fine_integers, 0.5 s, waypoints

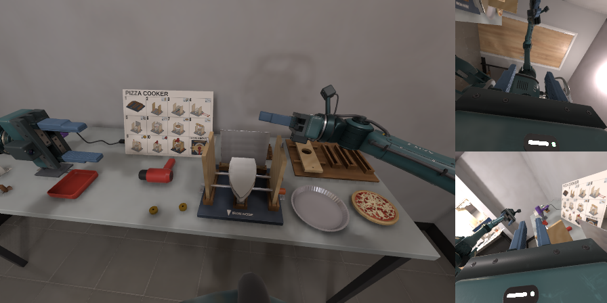R 527 -35 1095, 14 99 9, 92 -10 -38, 20. L 360 311 1101, 0 -100 -1, 0 -1 100, 60. Base. Camera 115 10 1297, 78 9 -61, 11 -99 0
52651,-3517,109511,-13713,-7799,-10593,1974,35992,31148,110097,15763,8,36,5986,0,0,0

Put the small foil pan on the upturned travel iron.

59858,-14960,102087,-16476,-395,-11915,1974,35969,31169,110168,15763,2,40,5986,17,-1,0
